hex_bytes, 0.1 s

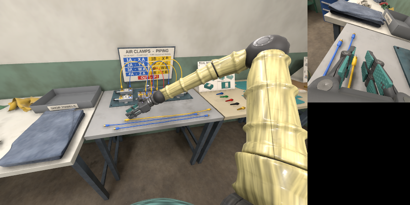R -161 454 527, -86 49 -15, -17 1 99, 27. Base. Head -18 34. Camera 509, 0 57 82, 100 0 0

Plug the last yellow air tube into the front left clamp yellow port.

800800800800800800C2D800800800800800
